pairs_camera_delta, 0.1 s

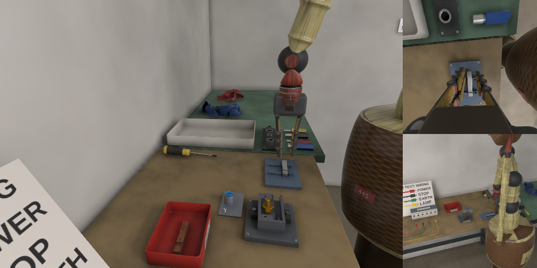R 273 49 812, 5 93 35, 96 5 -27, 26. Camera 412, -4 -93 -36

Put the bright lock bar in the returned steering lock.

position x=+0 y=-1 z=+2 rotation rx=+0.4 ry=+0.0 rz=+0.0
